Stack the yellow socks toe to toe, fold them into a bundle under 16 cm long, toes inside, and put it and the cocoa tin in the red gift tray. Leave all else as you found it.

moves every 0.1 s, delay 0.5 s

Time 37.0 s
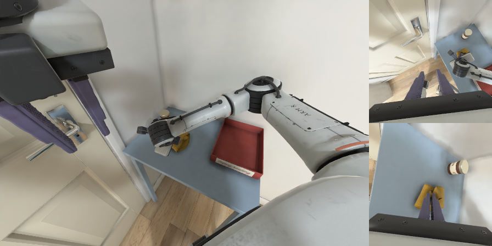C542 R486617352505580559536443574005e552544330 L457541288478595522571500570041e404487242 E475542

hold
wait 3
R497497495
R494491488
R491486485e489490500
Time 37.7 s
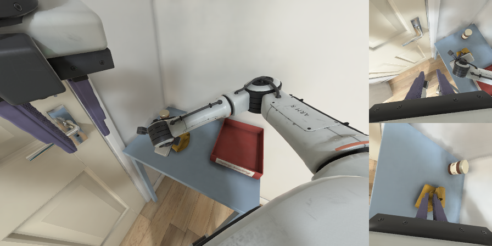C542 R486617352505580559536443574024e552544330 L457541288478595522571500570041e404487242 E475542

R491483486499501501500e491490500
R494484490493506505500e501495500
R498486495486512510500e514497501
R502487501482516514500
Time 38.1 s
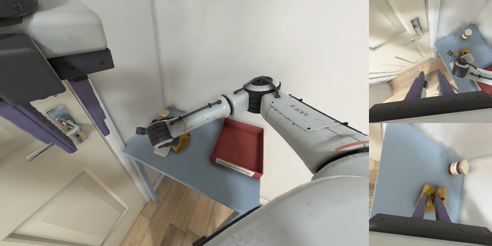C542 R485616350505581559536443574024e552544330 L457541288478595522571500570041e404487242 E475542

R503486505480517515500
R505486507483521513500
R507490507489527508500
R508492508492530504500
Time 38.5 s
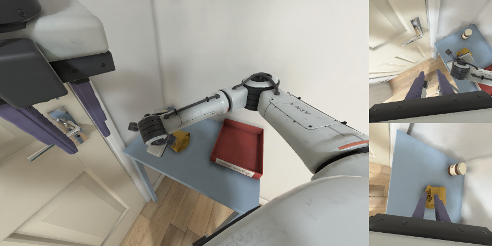C541 R482610345503586550547454576024e551541331 L457542288478595522571500570041e404487242 E475542

R508493509492530504500
R509494510492530504500e502497500
R509494510492530504500
R508493509493530504500
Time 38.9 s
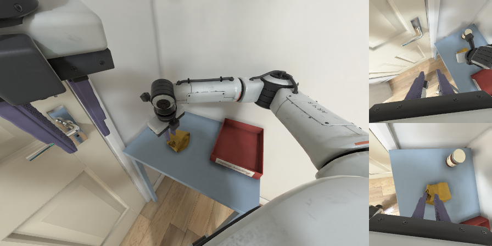C542 R484604347498596529572481567024e560541331 L457541288478595522571500570041e404487242 E475542

R508493509492530504500
R508494509492529504500
R506494508494526503500
R505496506496519502500
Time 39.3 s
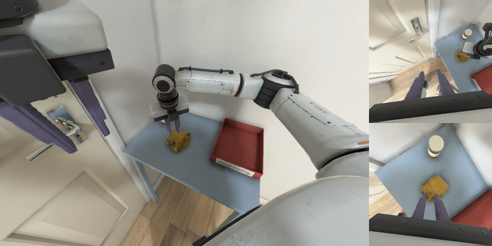C542 R488600351503599515597493524024e560540331 L457541288478595522571500570041e404487242 E475542

R503497504497512502500
hold
R500500501500501500500
R500500500
